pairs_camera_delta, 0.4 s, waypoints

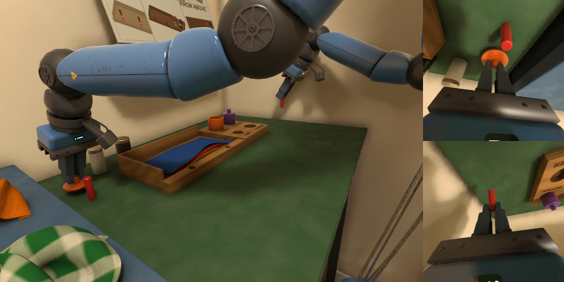R 272 -179 871, -33 71 62, -67 28 -68, 13. L -298 72 483, -26 83 49, -52 31 -80, 12. Base. Camera 249, -6 -94 -33

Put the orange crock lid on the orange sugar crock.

R: position x=+0 y=+0 z=+0 grip=-5 | L: position x=+23 y=-62 z=-14 rotation rx=+0.1 ry=+0.9 rz=+0.4 grip=-5 | base forward=+0 left=+0 turn_left=+0.0
